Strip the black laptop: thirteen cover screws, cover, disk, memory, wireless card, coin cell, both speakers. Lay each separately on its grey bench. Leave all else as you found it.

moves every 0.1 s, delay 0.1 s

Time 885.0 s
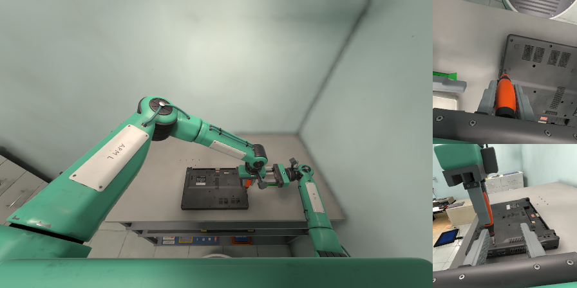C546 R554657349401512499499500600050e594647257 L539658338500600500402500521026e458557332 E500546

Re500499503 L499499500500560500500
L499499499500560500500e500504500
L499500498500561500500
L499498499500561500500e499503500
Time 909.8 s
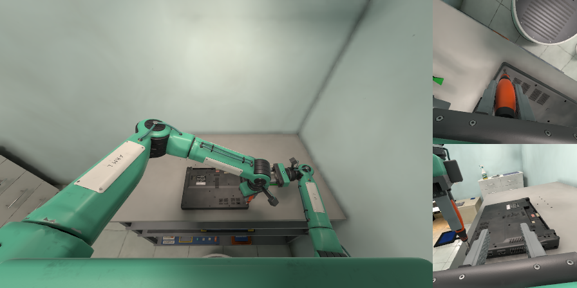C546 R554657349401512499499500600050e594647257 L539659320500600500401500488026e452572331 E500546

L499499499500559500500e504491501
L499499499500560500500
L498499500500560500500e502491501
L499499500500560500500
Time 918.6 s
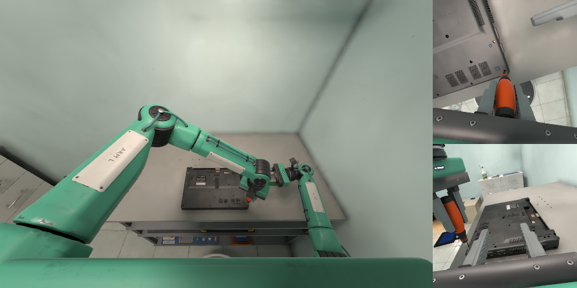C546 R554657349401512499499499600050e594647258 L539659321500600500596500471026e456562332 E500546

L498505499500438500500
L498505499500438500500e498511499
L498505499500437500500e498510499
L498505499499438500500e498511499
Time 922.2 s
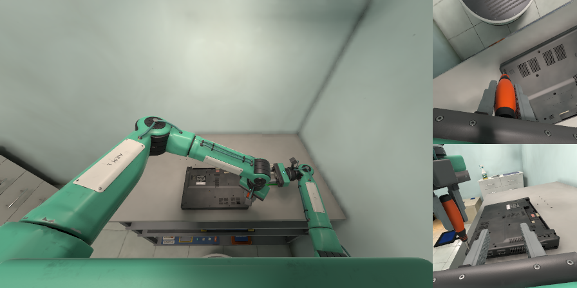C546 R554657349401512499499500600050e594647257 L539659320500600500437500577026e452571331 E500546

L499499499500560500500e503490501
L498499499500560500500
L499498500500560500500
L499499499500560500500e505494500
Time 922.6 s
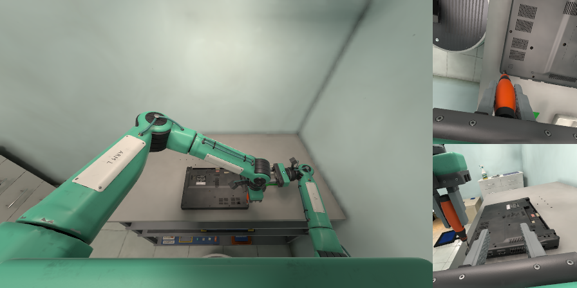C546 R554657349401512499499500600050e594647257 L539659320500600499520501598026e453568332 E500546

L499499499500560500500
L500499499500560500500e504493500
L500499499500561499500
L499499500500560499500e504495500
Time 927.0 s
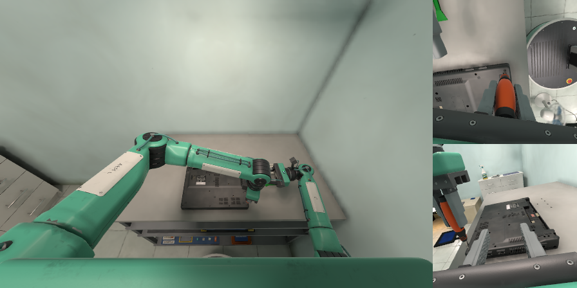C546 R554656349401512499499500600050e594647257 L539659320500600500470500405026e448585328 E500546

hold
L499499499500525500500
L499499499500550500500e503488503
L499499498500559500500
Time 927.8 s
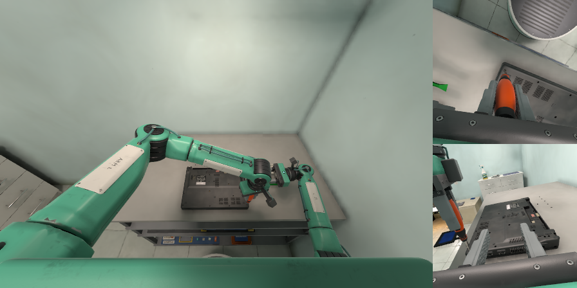C546 R554657349401512499499500600050e594647257 L539659320500600500400500499026e450577330 E500546

L498499499500560500500e504488502
L499500499500559500500
L499499499500560500500e505490501
L499499499500560500500
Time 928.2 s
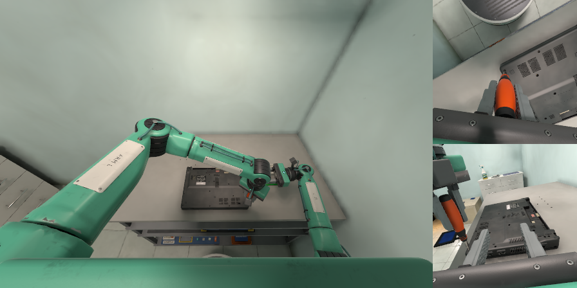C546 R554657349401512499499499600050e594647257 L539659320500600500436500577026e451572331 E500546

L499498500500561500500e505491501
L499499499500560500500
L499499499500560500500e503490501
L499499499500560500500
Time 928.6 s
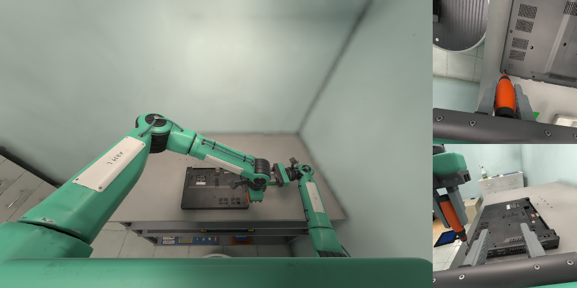C546 R554657349401512499499500600050e594647257 L539659320500600499521501598026e453568331 E500546

L499499500500560500500
L499499499500560500500e504495500
L499499499500560499500
L500499499500560499500e504494500
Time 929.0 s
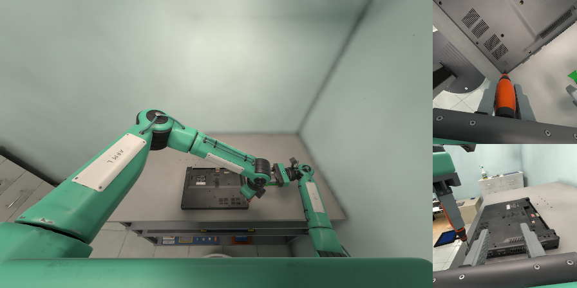C546 R554657349401512499499500600050e594647257 L539659320500600499589501546026e454566332 E500546

L500499499500561500500
L499498499501560500500e504494500
L499499499501559500500
L499499499500560500500e502495500
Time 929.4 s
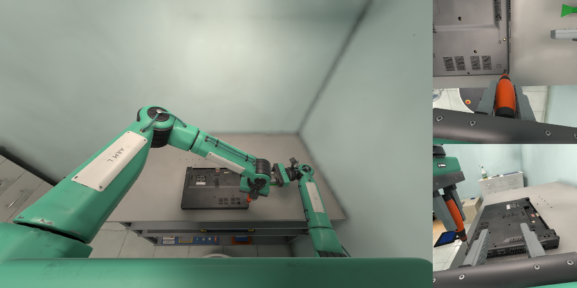C546 R554657349401512499499500600050e594647257 L539659320499600500591501459026e456563332 E500546

L499499499499560500500
L499499499500561500500e501496500
L499500499500556499500
L499502499500535500500
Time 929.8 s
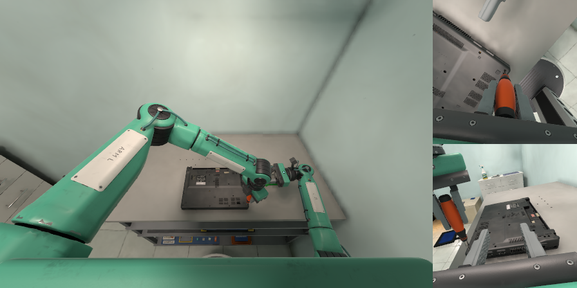C546 R554657349401512499499499600050e594647257 L539659320500600500527500404026e457561332 E500546

L499505499500509500500
L499505499500477500500e502505499
L499505499500453500500e499504500
L499505499500441500500e498506500
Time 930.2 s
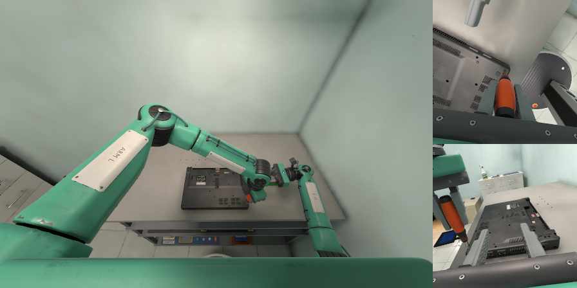C546 R554657349401512499499499600050e594647258 L539659321500600500547500412026e457562332 E500546

L499505499500438500500e496509500
L498505499500438500500e498510499
L498505499500438499500e495509500
L498505499500438499500
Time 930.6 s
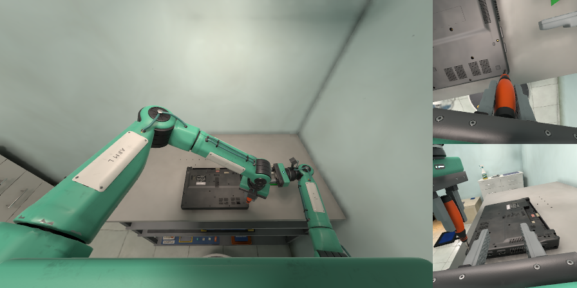C546 R554657349401512499499499600050e594647258 L539660321500600500598500482026e456564332 E500546

L498505499500438500500
L499505499499439500500e498511499
L498505499500438500500e498510499
L498505499500438500500e497511499
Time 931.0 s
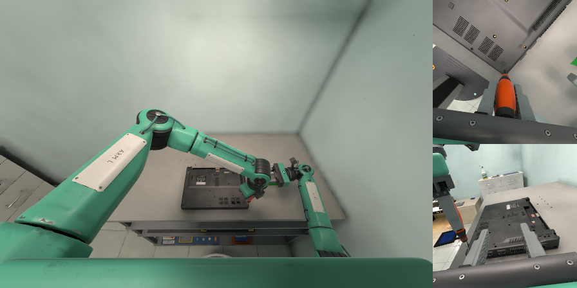C546 R555657349401512499499499600050e594647258 L539659321500600500575500566026e454567332 E500546

L498505499500439500500e496512499
L498505499500438500500e496512499
L498505499500438500500e495512499
L499505499500438500500e496514498
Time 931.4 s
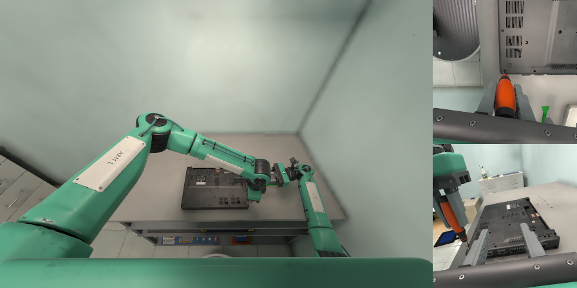C546 R554656349401512499499499600050e594647258 L539659321500600500496500600026e453570332 E500546

L499505499499438500500e496514498
L498505499500438499500
L498505499500439499500
L499505499500439500500e496515497
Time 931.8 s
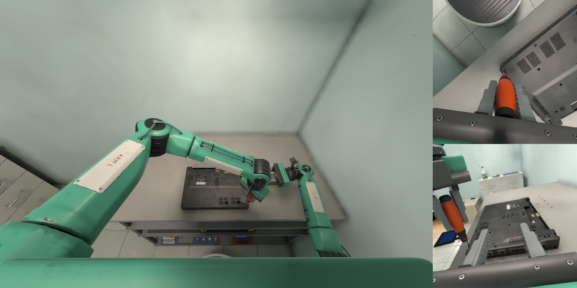C546 R554657349401512499499499600050e594647258 L539659321500600500420500560026e451575331 E500546

L499505499499438500500e497514497
L499505499500438500500e495515497
L499505499500438500500e495518496
L499505499500438499500e495520495
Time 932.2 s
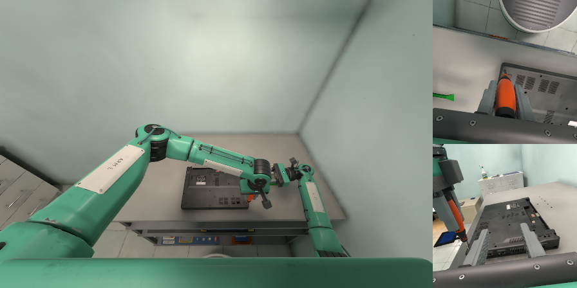C546 R554657349401512499499499600050e594647258 L539659321500600500403500474026e450580330 E500546

L499505499500438499500e495519495
L499505499500437499500e495519495
L499504499500442500500e496517495
L499501499500464500500
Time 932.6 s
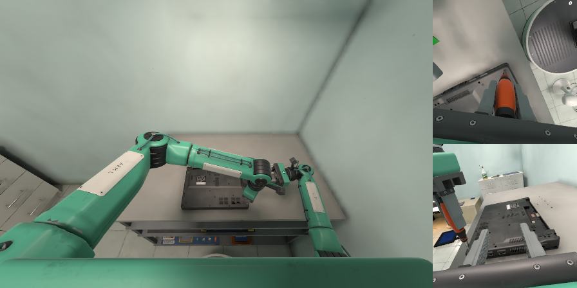C546 R554657349401512499499500600050e594647258 L539659321500600500458500409026e448586328 E500546

L498498499500485499500
hold
L499498499
hold
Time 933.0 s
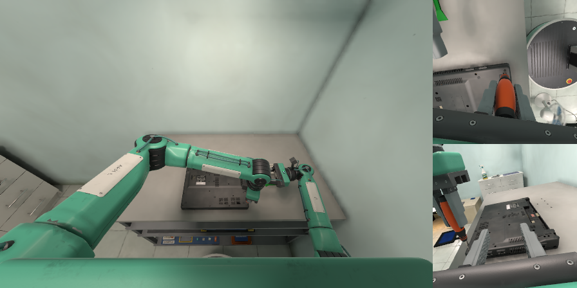C546 R554656349401512499499500600050e594647257 L539659320501600500470500405026e447587328 E500546

hold
L499499499500525500500
L499499499500550500500e504487504
L499498499500560500500
L499499499500560500500e505485504
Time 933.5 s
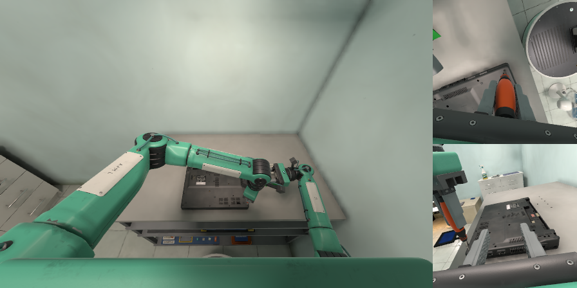C546 R554657349401512499499500600050e594647257 L539658320501600500430500429026e448583329 E500546

L499499499500560500500
L498499499500559500500e504486503
L498499499500560500500
L499499499500560500500
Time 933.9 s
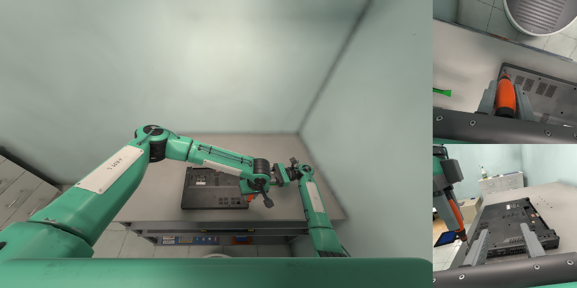C546 R554657349401512499499499600050e594647257 L539659320500600500400500510026e450577330 E500546

L499499499500561500500e505488502
L499499499500560500500
L499499499500560500500
L499499499500560500500e504490501
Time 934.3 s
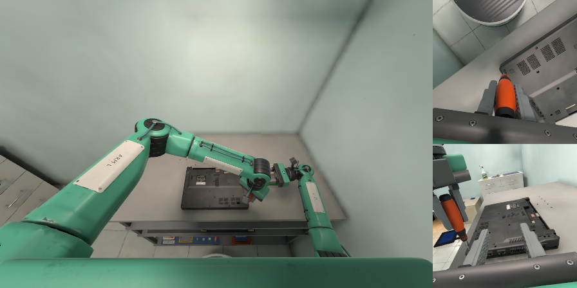C546 R554657349401512499499500600050e594647257 L539659320500600499445501584026e451573331 E500546

L499499499501560500500
L499498499501560500500
L499499499500560500500e503491501
L499499500500560500500
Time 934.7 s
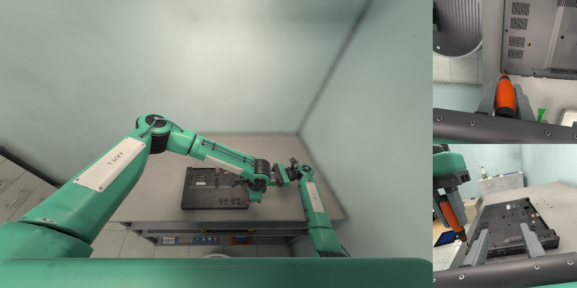C546 R554657349401512499499499600050e594647257 L539659320500600500532500595026e453568332 E500546

L499499500500560500500
L499499499500560500500e504494500
L499499499500560500500
L500499499500560500500e504493500
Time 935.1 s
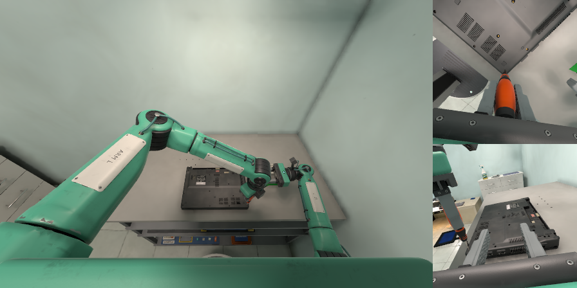C546 R554657349401512499499499600050e594647257 L539659320499600500594501535026e455565332 E500546

L500499499500560500500
L499499499500561499500e503495500
L499499499500561499500
L499498499500560500500
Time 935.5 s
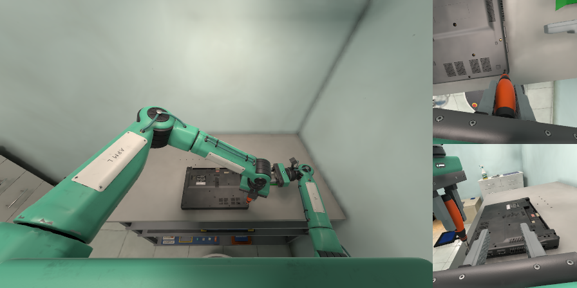C546 R554657349401512499499499600050e594647257 L539659320500600500585500448026e456563332 E500546

L499499499500559500500e502496500
L499499499500556500500
L499502498500535500500
L499505498500509500500
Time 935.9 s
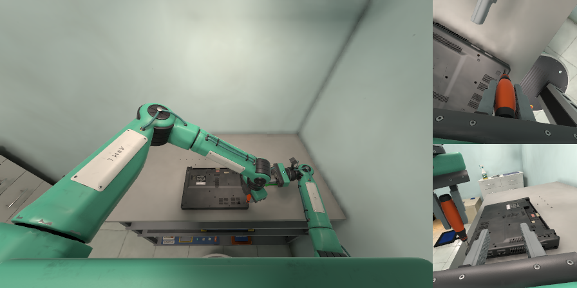C546 R554657349401512499499500600050e594647257 L539659320500600500520500402026e456562332 E500546

L499504499500477500500
L499505499500453500500e498506500
L499505500500441500500e498505500
L498505500500439500500e497507500
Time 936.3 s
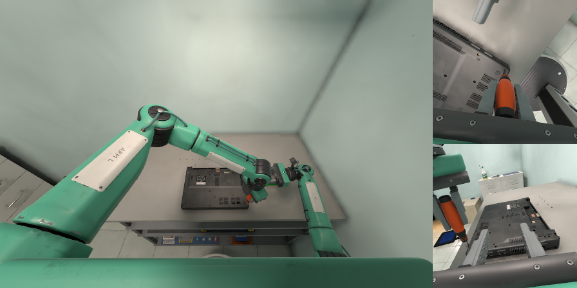C546 R554656349401512499499499600050e594647258 L539659321500600500557500418026e457562332 E500546

L498505499500438500500e498511499
L498505499500438500500e498512499
L498505499500438500500e498511499
L498505499500438500500e495510500
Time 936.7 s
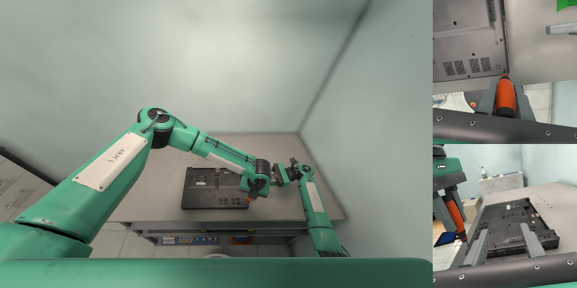C546 R554657349401512499499499600050e594647258 L539659321500600500600500493026e455565332 E500546

L498505499500438500500e497512499
L498505499500438500500e496512499
L498505499500439500500e497511499
L498505499500438500500e496512499
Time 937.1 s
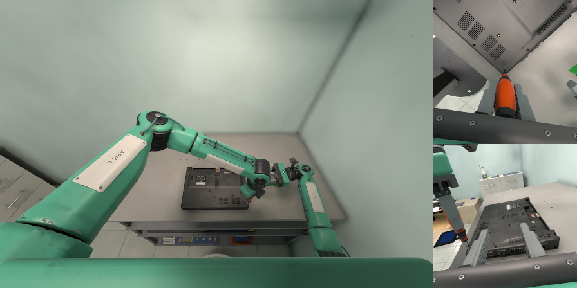C546 R554657349401512499499499600050e594647258 L539659321500600500568500573026e454568332 E500546

L498505499500437500500e495512499
L498505499500438500500e496514498
L498505499499438500500e495515498
L498505499499439499500e495514498
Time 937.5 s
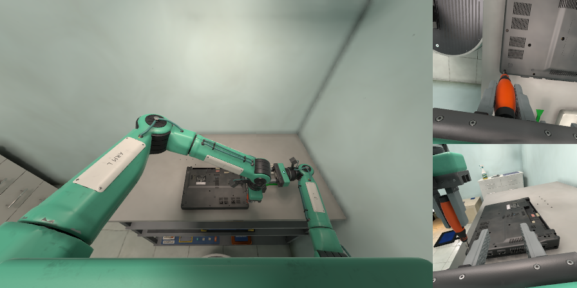C546 R554657349401512499499499600050e594647258 L539659321500600500484500599026e452572331 E500546

L499505498500438500500
L499505498500438500500
L499505499500439500500e496516497
L499505499500438499500e495516497
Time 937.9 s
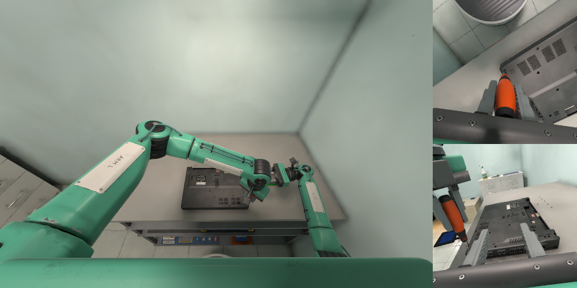C546 R554657349401512499499499600050e594647258 L539659321500600500413500550026e450577331 E500546

L499505499500437499500e495517496
L499505499500438499500e495517496
L499505499499439500500e496518495
L498505499500439500500e495521494
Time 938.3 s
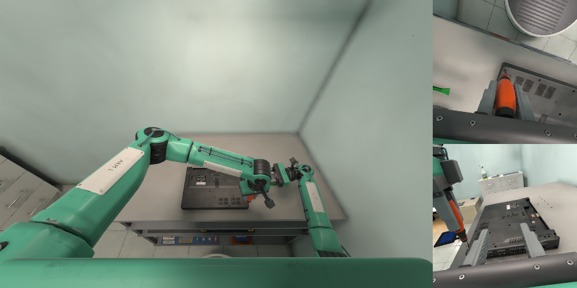C546 R555657349401512499499499600050e594647258 L539659321500600500407500463026e449583329 E500546

L498505499500439500500e495520494
L498504499500442499500e496519494
L499503499500463500500
L499501499500486500500
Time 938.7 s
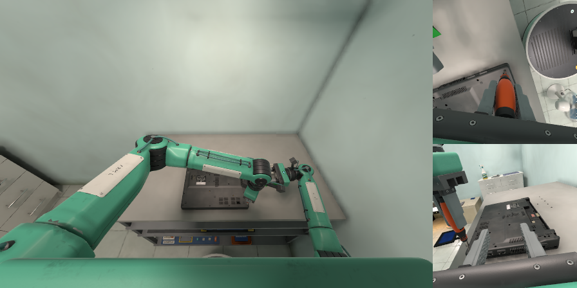C546 R554657349401512499499499600050e594647258 L539659321500600500465500406026e447589327 E500546

L499500499
L498499499
L498496499
L499492499
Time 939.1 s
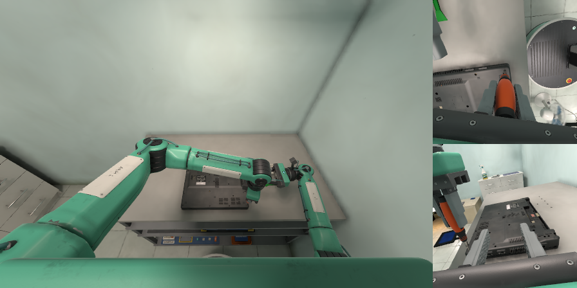C546 R554657349401512499499500600050e594647257 L539659320500600500470500405026e447589327 E500546

L499489499
L499489499
L499491499
L499493499
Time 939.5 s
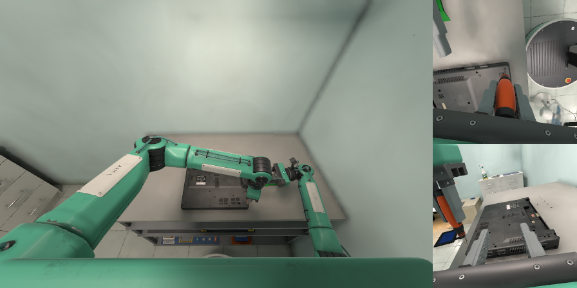C546 R554657349401512499499499600050e594647257 L539655320500600500470500405026e447587328 E500546

L499495499
hold
hold
hold
